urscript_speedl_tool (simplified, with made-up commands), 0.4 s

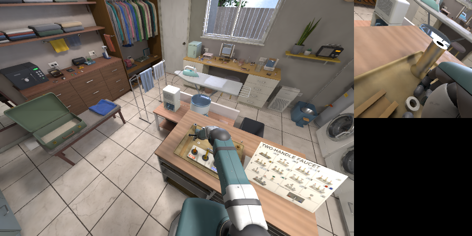R 168 939 665, -20 98 5, 26 0 97, 19, tips 17 23 106, 17 70 107, 6 44 74. Base. Camera 941, 0 71 70, 100 0 0

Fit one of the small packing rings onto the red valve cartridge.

speedl(in_tool([0.000, 0.000, 0.000, 0.00, 0.00, 0.00]), a=5)
rq_move(224)
set_thumb([0.002, 0.013, 0.000])
set_index([0.003, -0.013, 0.000])
set_middle([0.000, 0.000, 0.000])
set_base([0.000, 0.000, 0.000])
